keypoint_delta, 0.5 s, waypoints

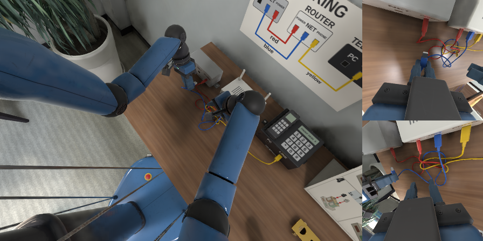R 127 643 313, -28 88 38, 53 47 -70, 33. L 35 682 440, 25 92 -31, 55 -40 -73, 14. Base. Camera 754, 0 93 38, 100 0 0

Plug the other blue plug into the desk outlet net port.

R515494452560551420568504410 L540519530437533585451507567
